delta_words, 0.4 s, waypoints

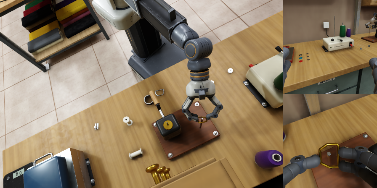R 66 642 180, -1 68 -73, -100 0 1, 26, tips 0 -23 130, 12 20 131, -12 20 131. L 462 575 926, 5 7 -100, -99 9 -5, 126, tips 0 75 145, 12 -74 147, -12 -74 147. Camera 779, -21 88 42, 97 23 0

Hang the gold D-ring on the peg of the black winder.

R down 64 away 2 tipaway 0 close 14t500507497i500495498m500495498 L left 1
